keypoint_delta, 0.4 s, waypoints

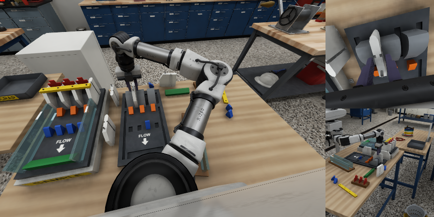R -159 393 452, 0 100 0, 98 0 18, 26. Base. Head -10 52. Camera 507, 0 78 62, 100 0 0

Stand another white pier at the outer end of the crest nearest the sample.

R552446541498499479502499522
